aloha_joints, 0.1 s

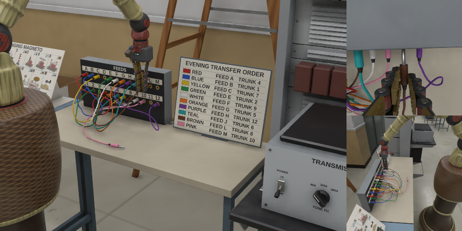R joints -4 39 24 74 1 41 -7, 709 45 184, 2 1 -100, 17 -99 0, 12. Torso joints 425. Base. Camera -638 -1324 803, 70 62 -36, 66 -75 -1
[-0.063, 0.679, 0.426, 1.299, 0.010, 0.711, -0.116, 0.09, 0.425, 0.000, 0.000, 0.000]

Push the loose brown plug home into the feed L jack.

[-0.066, 0.709, 0.410, 1.262, 0.008, 0.734, -0.112, 0.00, 0.425, 0.000, 0.000, 0.000]
